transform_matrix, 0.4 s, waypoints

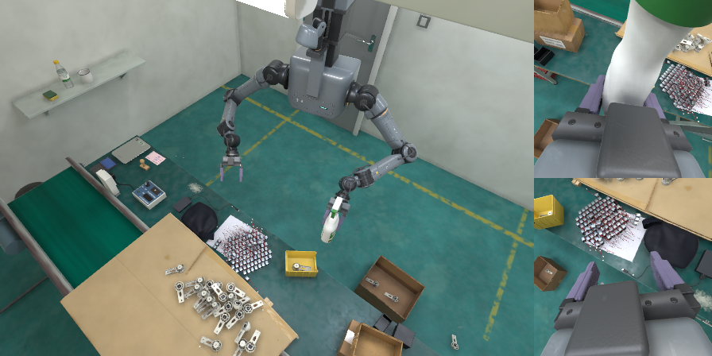R 513 -264 257, 64 30 -70, 43 -90 1, 92. L 567 313 300, 80 -1 -59, -2 -100 -1, 60. Base. Camera 1338 370 1502, -57 -29 -77, -46 89 0
right matrix: 0.633 0.428 0.644 0.513 0.309 -0.904 0.297 -0.264 0.709 0.011 -0.705 0.257; gripper: 0.092
left matrix: 0.593 -0.021 0.805 0.567 -0.018 -1.000 -0.014 0.313 0.805 -0.006 -0.593 0.300; gripper: 0.060
base: 0.000 0.000 0.000

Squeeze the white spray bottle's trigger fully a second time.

right matrix: 0.633 0.428 0.645 0.512 0.309 -0.904 0.296 -0.265 0.709 0.012 -0.705 0.256
left matrix: 0.590 -0.021 0.807 0.566 -0.017 -1.000 -0.014 0.312 0.807 -0.005 -0.591 0.301; gripper: 0.050
base: 0.001 -0.119 -0.227
